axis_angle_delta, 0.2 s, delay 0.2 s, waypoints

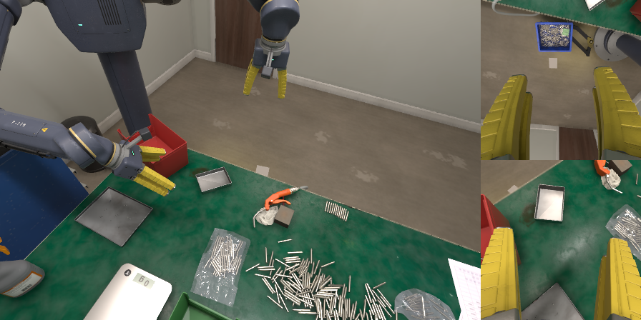R 616 152 174, -9 68 -72, 99 13 0, 110. L 499 482 348, -10 3 -99, -33 -94 1, 84. Camera 1088 218 756, -62 22 -76, 26 96 7

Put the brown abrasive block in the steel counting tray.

right position: 3.1 -8.6 3.1; rotation: 0.20 0.64 0.74 0.4
left position: 4.3 0.6 -3.9; rotation: 0.09 0.10 -0.99 17.4; gripper: 8.4
